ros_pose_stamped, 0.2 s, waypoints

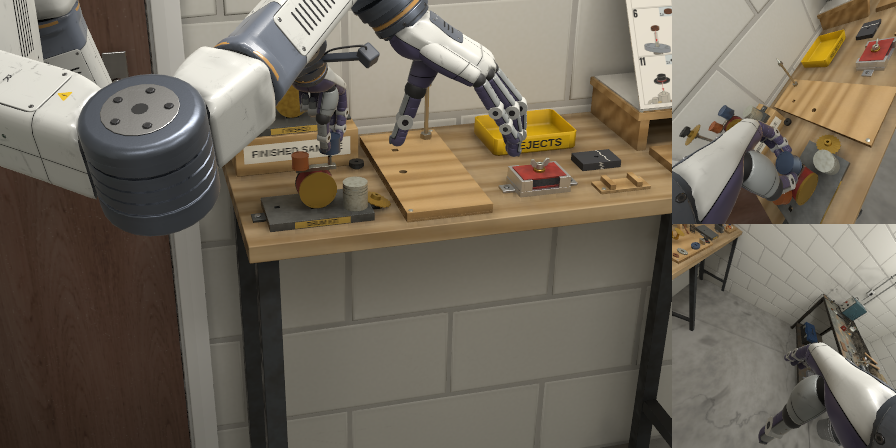R 622 -64 343, 0 0 -100, 100 0 0, 96, tips 15 -12 123, 21 106 124, 4 106 125, -13 107 122, -28 104 102. L 440 437 128, 0 -1 -100, -19 -98 1, 27, tips 15 -25 124, 23 -67 125, 6 -67 126, -10 -43 56, -22 -42 51. Base. Camera 594 -1068 757, -9 88 -46, 100 9 -2
right_pose: {position: {x: 0.6217, y: -0.0640, z: 0.3426}, orientation: {x: -0.707, y: -0.707, z: 0.000, w: 0.000}}
right_gripper: {position: 0.0960}
right_thumb: {thumb_x: 0.0150, thumb_y: -0.0120, thumb_z: 0.1231}
right_index: {index_x: 0.0211, index_y: 0.1056, index_z: 0.1242}
right_middle: {middle_x: 0.0040, middle_y: 0.1063, middle_z: 0.1253}
right_ring: {ring_x: -0.0125, ring_y: 0.1067, ring_z: 0.1216}
right_little: {little_x: -0.0281, little_y: 0.1044, little_z: 0.1022}
left_pose: {position: {x: 0.4395, y: 0.4372, z: 0.1281}, orientation: {x: 0.995, y: -0.097, z: -0.001, w: 0.005}}
left_gripper: {position: 0.0267}
left_thumb: {thumb_x: 0.0147, thumb_y: -0.0255, thumb_z: 0.1242}
left_index: {index_x: 0.0234, index_y: -0.0674, index_z: 0.1253}
left_middle: {middle_x: 0.0061, middle_y: -0.0669, middle_z: 0.1257}
left_ring: {ring_x: -0.0098, ring_y: -0.0426, ring_z: 0.0556}
left_little: {little_x: -0.0220, little_y: -0.0418, little_z: 0.0506}
base: {forward: 0.0000, left: 0.0000, turn_left: 0.000}

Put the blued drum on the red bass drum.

right_pose: {position: {x: 0.6216, y: -0.0639, z: 0.3425}, orientation: {x: -0.707, y: -0.707, z: 0.000, w: 0.000}}
right_thumb: {thumb_x: 0.0149, thumb_y: -0.0120, thumb_z: 0.1231}
left_pose: {position: {x: 0.4390, y: 0.4362, z: 0.1272}, orientation: {x: 0.995, y: -0.097, z: -0.001, w: 0.005}}
left_gripper: {position: 0.0119}
left_thumb: {thumb_x: 0.0158, thumb_y: -0.0429, thumb_z: 0.1194}
left_index: {index_x: 0.0224, index_y: -0.0596, index_z: 0.1235}
left_middle: {middle_x: 0.0058, middle_y: -0.0580, middle_z: 0.1228}
left_ring: {ring_x: -0.0099, ring_y: -0.0424, ring_z: 0.0562}
left_little: {little_x: -0.0213, little_y: -0.0410, little_z: 0.0513}
base: {forward: 0.0000, left: -0.0001, turn_left: 0.000}
